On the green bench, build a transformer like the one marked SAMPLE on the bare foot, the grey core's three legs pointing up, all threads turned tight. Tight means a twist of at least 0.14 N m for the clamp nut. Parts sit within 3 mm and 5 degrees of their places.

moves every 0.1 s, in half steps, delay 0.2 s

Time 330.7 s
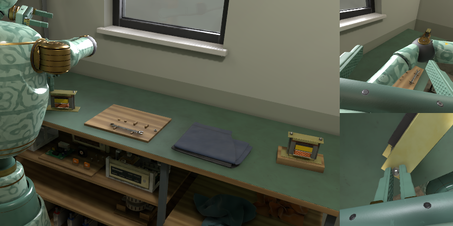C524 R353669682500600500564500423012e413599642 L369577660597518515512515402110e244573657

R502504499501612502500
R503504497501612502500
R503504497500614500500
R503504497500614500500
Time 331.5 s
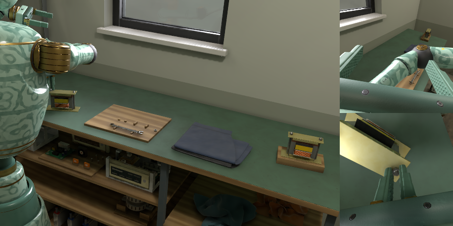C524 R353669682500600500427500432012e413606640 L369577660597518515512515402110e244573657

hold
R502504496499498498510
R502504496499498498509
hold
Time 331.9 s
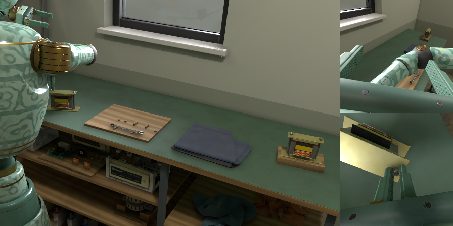C524 R353669682500600500425500434012e413606640 L369577660597518515512515402110e244573657

hold
R499500498500492500500
R500498500500456500500
R502498499500414500500
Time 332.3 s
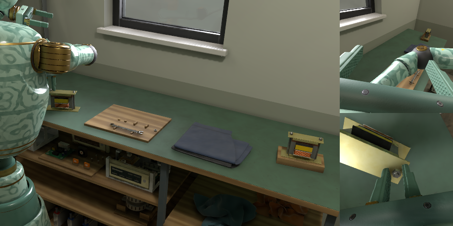C524 R353670682500600500426500432021e413607640 L369577660597518515512515402110e244573657

R502498499497394500500
R500498500497392500500
R498498501500390500500
R499498498500390500500
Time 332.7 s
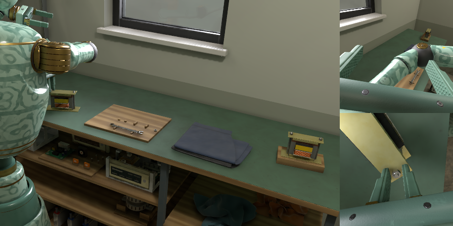C524 R354670682500600499487499401021e413603641 L369577660597518515512515402110e244573657

R500498497499390498500
R500498500499392498500
R498498501499392498500
R500498500497390500500
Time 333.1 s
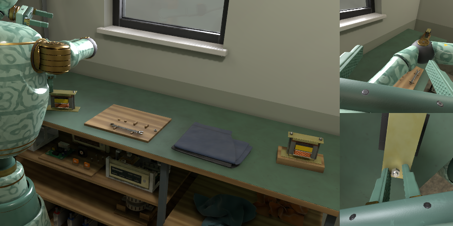C524 R353670682500600500563500422021e413598642 L369577660597518515512515402110e244573657

R500498500497390500500
R500498500500392500500
R499498498500392500500
R499498498500390500500
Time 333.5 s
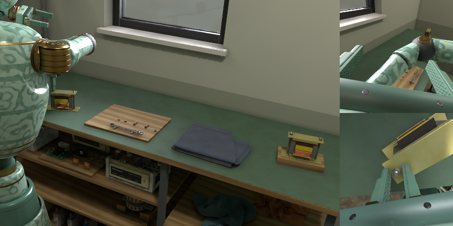C524 R353670682500600500600500491021e412595642 L369577660597518515512515402110e244573657

R500498500499390498500
R500498500499390498500
R500500500499392498500
R500498500497392500500
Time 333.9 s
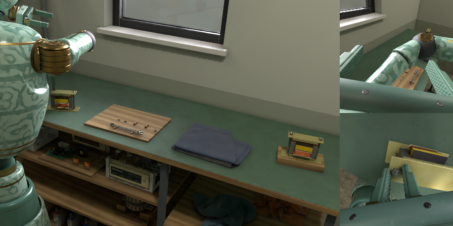C524 R353670682500600500575500566021e411592642 L369577660597518515512515402110e244573657

R500498500497392500500
R500498500500390500500
R500500497500390500500
R499498498499390498500
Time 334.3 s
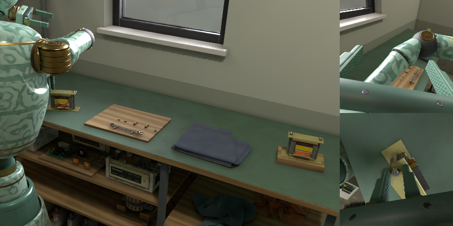C524 R353670682500600500505500600021e410590642 L369577660597518515512515402110e244573657

R499498498499392498500
R500498500499392498500
R500498500499390498500
R500498500499398498500
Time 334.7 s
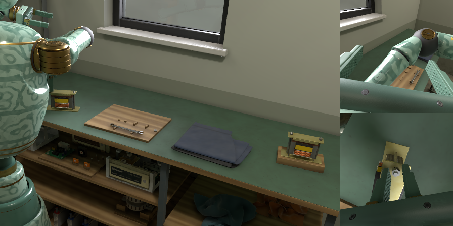C524 R353670682500600500439500579021e409588643 L369577660597518515512515402110e244573657

R502500499500436500500
R502500499500476500500
hold
R500498500500500500479
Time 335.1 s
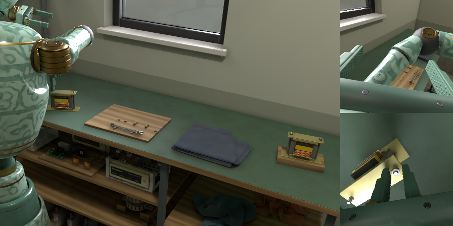C524 R354670682500600500405500531021e409587643 L369577660597518515512515402110e244573657

hold
hold
hold
R499498498500508500500
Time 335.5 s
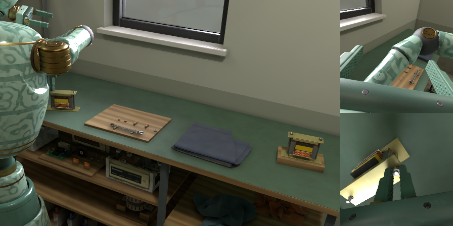C524 R354670682500600500405500531012e409587643 L369577660597518515512515402110e244573657

R499498498500546500500
R499500498501586502500e507514499
R499500498501604502500
R499500498501608502500
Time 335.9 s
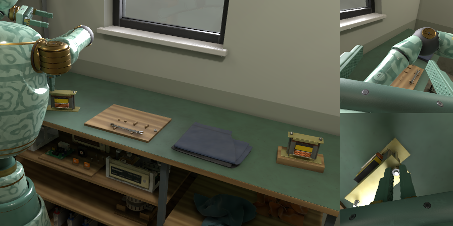C524 R354670682500600500420500560012e409588643 L369577660597518515512515402110e244573657

R499500498501610502500
R499500498503610503500
R497500500503608503500
R498500501501608502500
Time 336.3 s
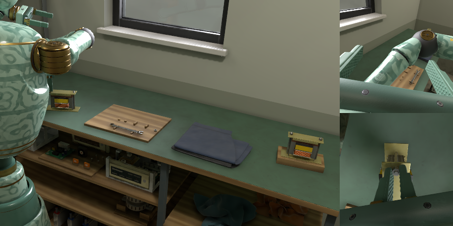C524 R354670682501600500477501597012e410590642 L369577660597518515512515402110e244573657

R498500501501610502500
R498500501501610502500
R498500501503610500500
R500500500503608500500
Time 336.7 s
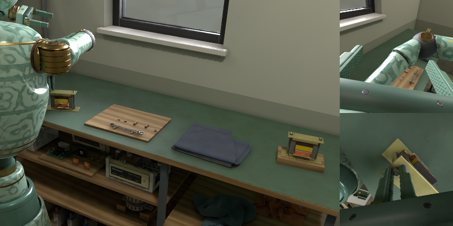C524 R354670682500600499563500578012e411592642 L369577659597518515512515402110e244573657

R500502500504608502500
R500502500503610500500
R500502500501610502500
R500502500501610502500
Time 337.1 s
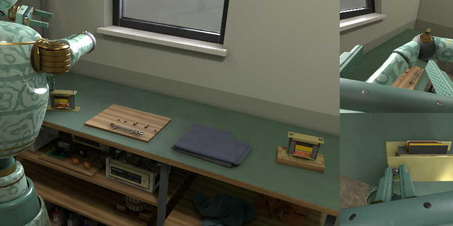C524 R353670682500600500598500519012e412594642 L369577659597518515512515402110e244573657

R501502502501610502500
R503502500503610500500
R503502500503610500500
R503502500500610500500
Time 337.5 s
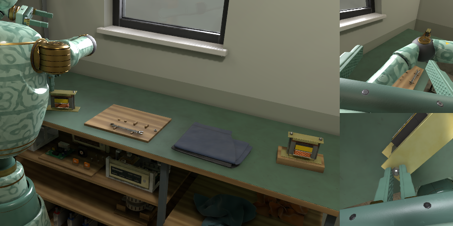C524 R353670682500600500575500434012e413597642 L369577659597518515512515402110e244573657

R502502499500608500500e502526496
R503504497501608502500
R503504497501610502500
R503504497500610500500
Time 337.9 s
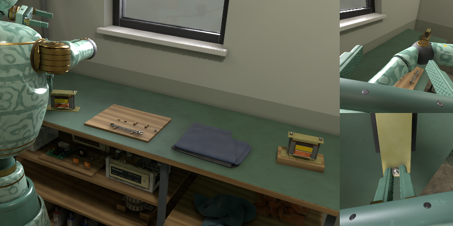C524 R353669682500600500505500400012e413602641 L369577660597518515512515402110e244573657

R503504497500610500500
R505504496500602500500
R503504495500566500500
hold
